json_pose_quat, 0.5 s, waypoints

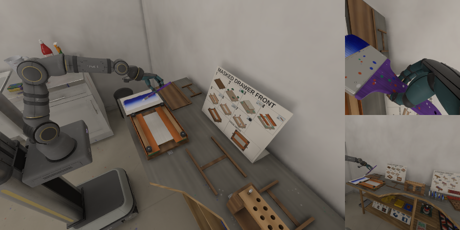R 622 -16 218, 29 -48 -83, 92 37 11, 27, tips 13 20 104, 18 59 105, 4 60 105. Base. Camera 404 -672 703, 29 65 -71, 89 -45 -5
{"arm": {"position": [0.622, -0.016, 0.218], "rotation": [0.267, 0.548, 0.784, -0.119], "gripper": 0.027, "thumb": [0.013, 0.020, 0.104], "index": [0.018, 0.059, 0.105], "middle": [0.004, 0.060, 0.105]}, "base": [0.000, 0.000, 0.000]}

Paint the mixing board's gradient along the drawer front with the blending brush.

{"arm": {"position": [0.621, -0.016, 0.219], "rotation": [0.266, 0.548, 0.784, -0.119], "gripper": 0.012, "thumb": [0.016, 0.049, 0.093], "index": [0.017, 0.041, 0.099], "middle": [0.004, 0.051, 0.102]}, "base": [-0.069, -0.060, -0.002]}
